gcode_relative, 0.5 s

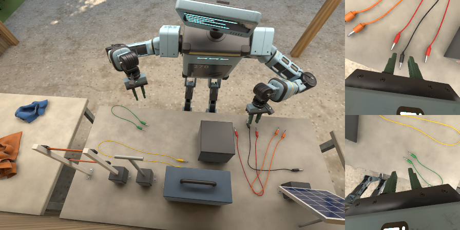R 387 -381 231, 31 15 -94, 42 -91 0, 31. L 403 275 75, 34 7 -94, 22 -98 0, 31. Base. Camera 932 -137 997, -50 -7 -86, -9 100 -2

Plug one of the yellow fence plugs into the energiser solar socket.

T2 G91 G1 X-4.8 Y-5.7 Z-2.9 A0.1 B-0.2 C1.3 S31.5
